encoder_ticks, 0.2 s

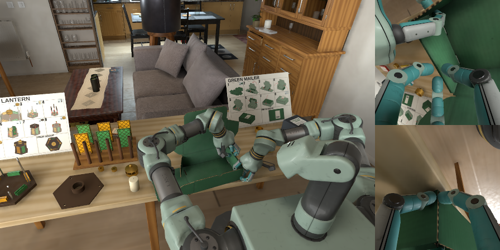R joints 100 35 -110 115 -118 70 120, 482 -101 820, 19 21 -96, -55 83 8, 4, tips 0 -11 142, 7 5 142, -10 6 142. L joints 92 16 -88 84 -102 74 145, 556 -76 903, 8 -49 -87, -14 85 -50, 14, tips 0 15 146, 13 -8 146, -13 -7 147. Torso joints 260. Base. Camera -199 310 1605, 81 -19 -56, -22 -98 1
3180,2452,798,3362,705,2850,3416,4,0,-11,142,7,5,142,-10,6,142,3095,2228,1042,2999,886,2892,3697,14,0,15,146,13,-8,146,-13,-7,147,260,0,0,2048

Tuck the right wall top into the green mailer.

3177,2453,797,3362,702,2847,3417,14,-2,12,126,-3,-11,133,15,-14,116,3082,2211,1040,2959,899,2891,3645,14,0,15,146,13,-7,147,-13,-8,147,259,0,0,2048
